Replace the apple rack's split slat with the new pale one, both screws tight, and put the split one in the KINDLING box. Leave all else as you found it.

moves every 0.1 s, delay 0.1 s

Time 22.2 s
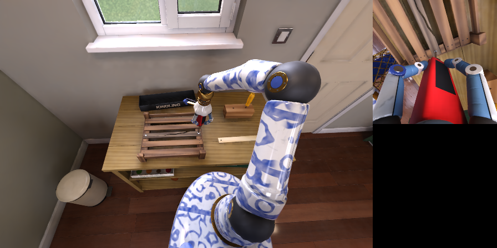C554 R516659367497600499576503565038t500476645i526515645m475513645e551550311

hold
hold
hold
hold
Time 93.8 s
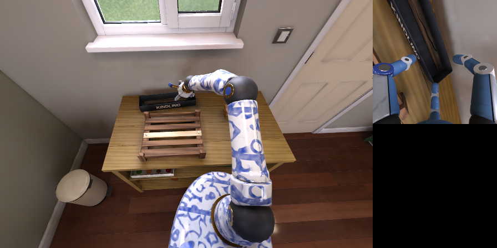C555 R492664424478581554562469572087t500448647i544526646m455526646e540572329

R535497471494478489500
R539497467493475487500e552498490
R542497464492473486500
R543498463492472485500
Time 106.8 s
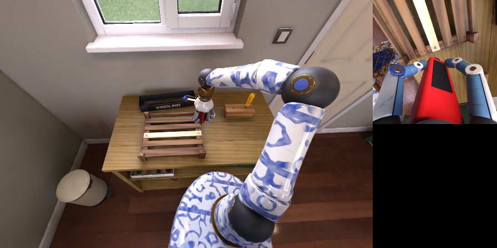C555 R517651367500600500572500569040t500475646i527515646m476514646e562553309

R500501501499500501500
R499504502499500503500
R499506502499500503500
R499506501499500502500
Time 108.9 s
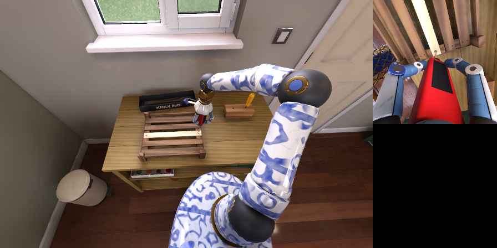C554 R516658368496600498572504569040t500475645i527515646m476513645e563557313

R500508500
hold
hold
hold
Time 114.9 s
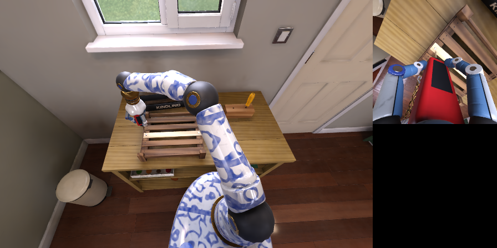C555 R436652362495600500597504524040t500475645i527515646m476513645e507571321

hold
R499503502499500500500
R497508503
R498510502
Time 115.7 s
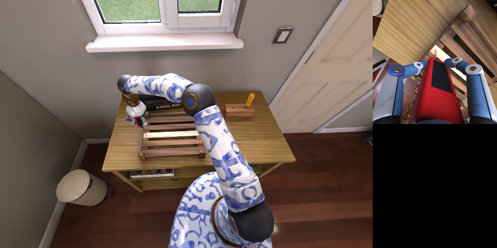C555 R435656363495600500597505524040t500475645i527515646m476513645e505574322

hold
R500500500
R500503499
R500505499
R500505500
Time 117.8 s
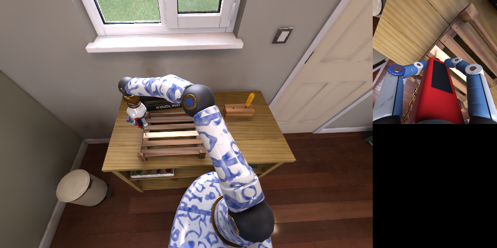C554 R435658363495600500597505524040t500475645i527515646m476514645e504575323

R500510500
hold
hold
R500510500
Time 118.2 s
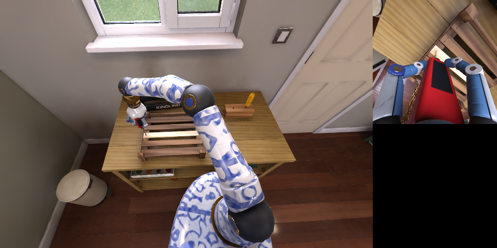C554 R435658363495600500597505524040t500475645i527515646m476514645e504575323

hold
R499510500
R499510500
R500510500
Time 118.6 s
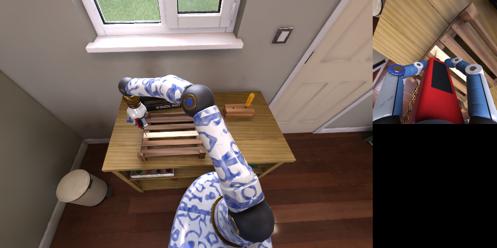C554 R435659363495600500597505524040t500475645i527515646m476514645e504575323

R500510500
hold
R500511501
hold
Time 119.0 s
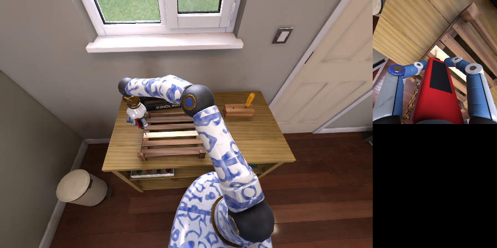C554 R435659363495600500597504525040t500475645i529513646m477515645e504575323

hold
R500510501
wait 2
R500510501500500500500
R500510501500497500500
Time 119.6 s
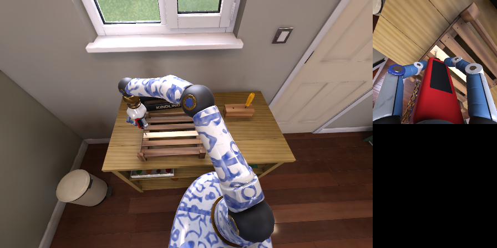C554 R435659363495600500596505527040t500475645i528513646m477515645e504575323

R500510501500495499500
R500509501500494499500
R500509501500494500500
R500509501500495500500
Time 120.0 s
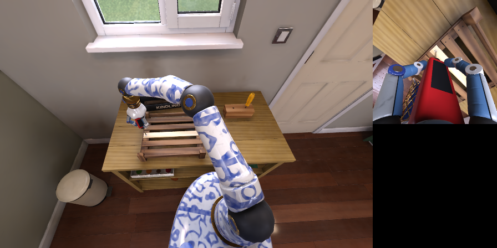C554 R435659363495600500594505535040t500475645i528514646m476514645e504576323

hold
hold
hold
R500504500
R500500500
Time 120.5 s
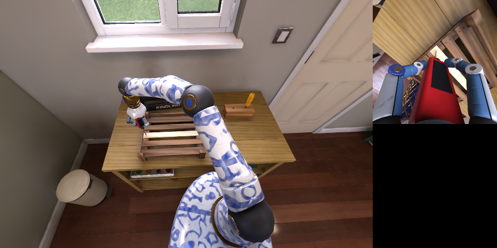C554 R435659363495600500593504537040t500475645i528514646m476514645e504576323

R500495500
R500490500
R500486500
R501486500
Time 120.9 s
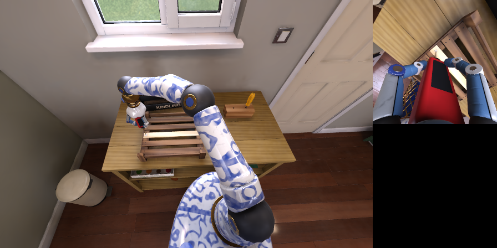C555 R435656363496600500593504537040t500475645i528514646m476514645e505574322

R505484502500502500500
R511480504500505500500
R522477507499510500500
R533476511499515500500
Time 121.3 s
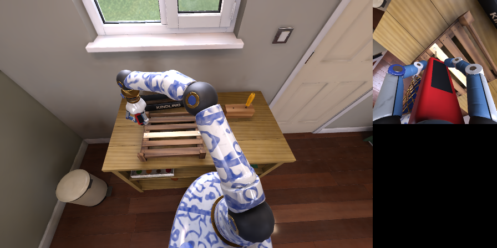C555 R438648364496600500595504532040t500475645i528514646m476514645e509569320

R545483515500518500500e531480499
R552492517500520500500e534482499
R554497519500521499500e532485498
R554499519500521499500
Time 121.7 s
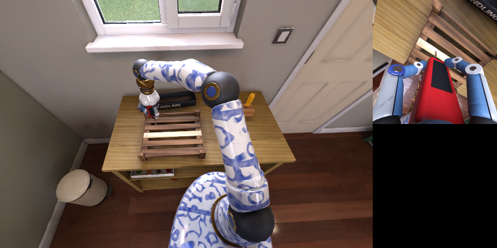C555 R459643371495600501600505503040t500475645i528514646m476514645e523561319

R555500518499520500500
R555499518500520500500
R555499518500521499500
R554499518500521499500
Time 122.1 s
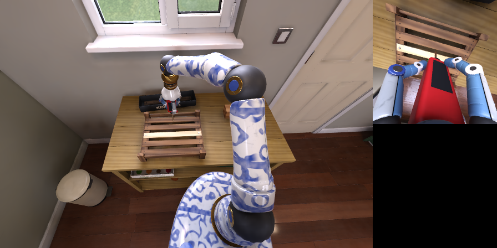C555 R483643380496600502596505472040t500475645i528514646m476514645e535556317

R554499519500520500500e523499499
R554499519500520500500e523501500
R555499518500520499500e519502501
R554499518500520499500
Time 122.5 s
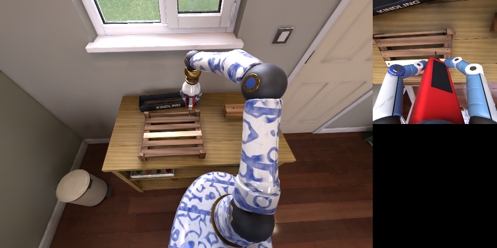C555 R504643387496600503584505446040t500475645i528514646m476514645e542556317

R554499518500521500500
R555499518500521500500
R555499518500520499500
R554499519500520499500
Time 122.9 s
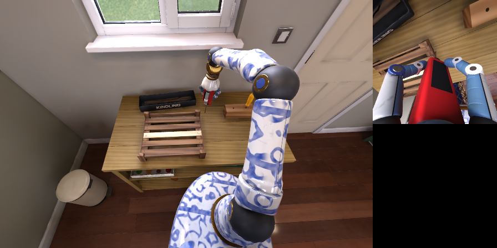C555 R529643396497600503563504422040t500475645i528514646m476514645e550558318

R554499519500521499500e517516509
R554499518500521499500
R554500518501520499500
R552500518501519499500
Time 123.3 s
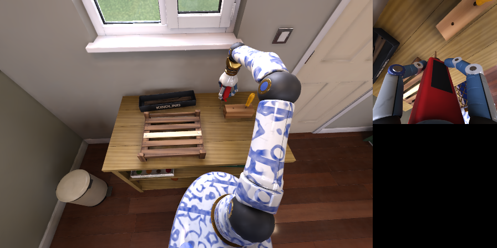C555 R556643405499600503531503405040t500475645i528514646m476514645e559568324

R545500515500517500500
R536502512500514500500
R521507507501508499500
R507510503501503499500
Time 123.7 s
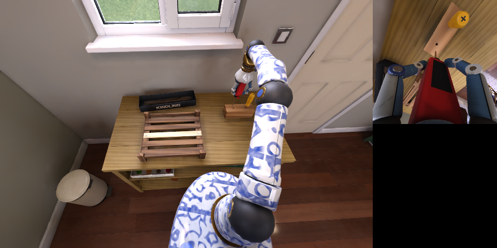C555 R573644411499600503509503400040t500475645i528514646m476514645e562579328

R501506500
hold
hold
hold
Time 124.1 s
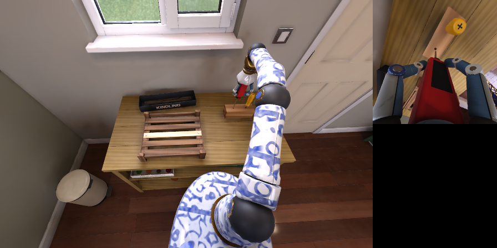C555 R575647412500600504506504400040t500475645i528514646m476514645e562580329

R501503502
R501508503500500499500
R501510502
R500511500
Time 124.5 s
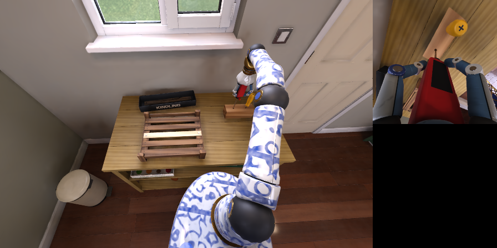C555 R576650413501600504506504400040t500475645i528514646m476514645e562582330

R500514499
R500518500
R500523500
R500527499
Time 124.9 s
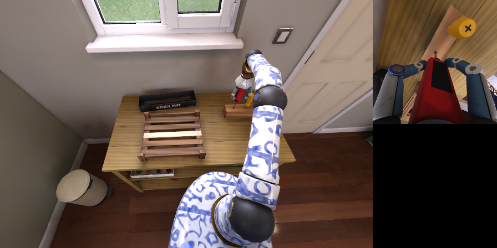C555 R576656413501600504506504400040t500475645i528514646m476514645e563584330

R500522499
R500514500
R500507499
hold
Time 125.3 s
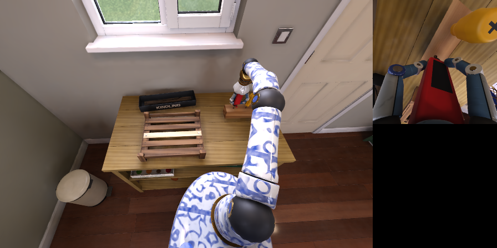C555 R576666413501600504506504400040t500475645i528514646m476514645e563587332

hold
hold
hold
R500499500500499500500t500517493i478488490m521488490
R500499500500498500500t500499500i499500500m501500500
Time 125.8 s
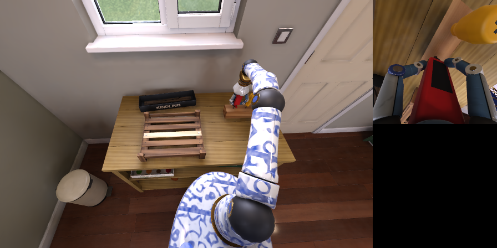C555 R576667413501600504507504400040t500475645i528514646m476514645e563587331

Ri501500500m499500500
Rt500499500i501500500m499500500
R500499500500501500500t500499499i501500499m499501499
R500498500t500498499i501501499m499501499
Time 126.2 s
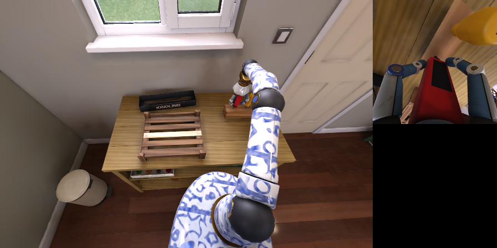C555 R576667413501600504508504400045t500472646i530516647m473515646e563587332

R500492499500501500500t500489500i506505500m493505500e503497498
R500485499t500485501i510507501m489507501
R500475500i508506501
R499465500i504503500
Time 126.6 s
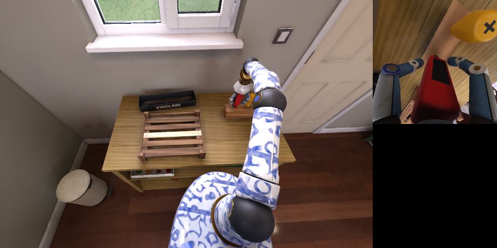C554 R576663413501600504507504400060t500463646i535519646m468519646e564586331

R499454499t500497500i500501500
R499450497501500500500
R497461489505500499500
R495475479508500498500
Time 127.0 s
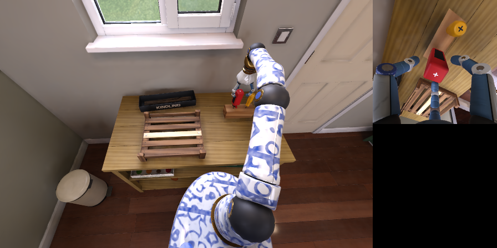C555 R575645412501600505507505400072t500456646i539522647m462522647e562579329

R494480474510500498500
R492483468513500497500
R490486459516500497500
R489489455516500497500
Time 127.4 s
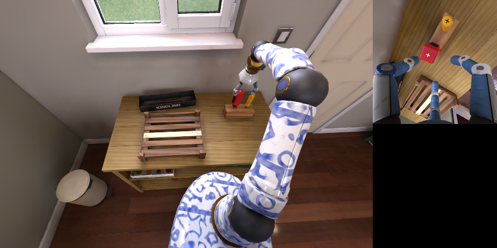C555 R572634399506597525507525403072t500456646i538522647m462522647e560547303

R491492461513500497500e474466453
R493495472509500498500e477479467
R496497482506500498500e486488479
R498499490503500499500e493494489
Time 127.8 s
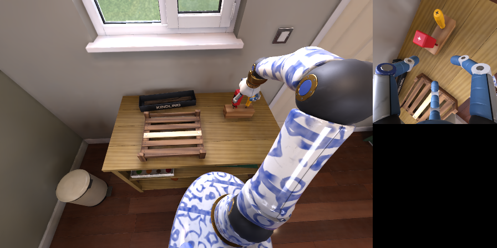C554 R569631386510590542508541409072t500456646i538522647m462522647e552537289

hold
R500500500
hold
hold
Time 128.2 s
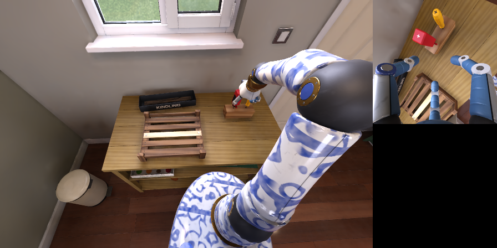C555 R569630384511589545509544411072t500456646i538522647m462522647e550535286

hold
hold
hold
hold
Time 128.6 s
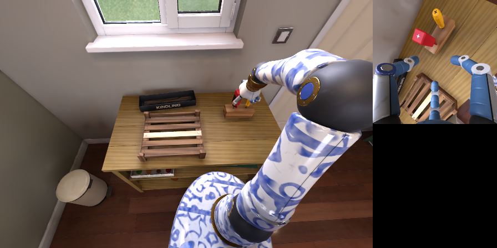C554 R569630384511589545509544411072t500456646i538522647m462522647e550535286

hold
hold
hold
hold
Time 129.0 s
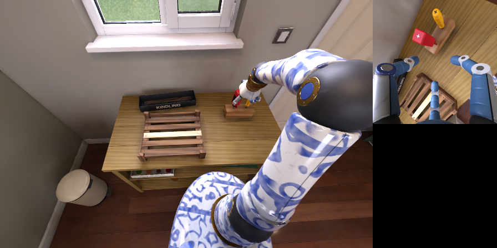C554 R569630384511589545509544410072t500456646i538522647m462522647e550535286

done
